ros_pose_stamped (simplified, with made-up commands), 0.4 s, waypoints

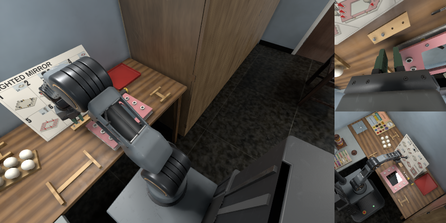R 571 17 859, -1 0 -100, -33 -94 0, 17. Base. Head -55 53. Camera -17 105 1454, 35 -50 -80, -82 -57 0
pose: {position: {x: 0.5709, y: 0.0174, z: 0.8585}, orientation: {x: -0.986, y: 0.166, z: 0.004, w: 0.001}}
gripper: {position: 0.0175}
base: {forward: 0.0000, left: 0.0000, turn_left: 0.000}
head: {pan: -0.958, tilt: 0.921}

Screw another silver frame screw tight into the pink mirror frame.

pose: {position: {x: 0.6035, y: 0.0476, z: 0.8365}, orientation: {x: -0.999, y: -0.034, z: 0.004, w: 0.002}}
head: {pan: -0.957, tilt: 0.921}
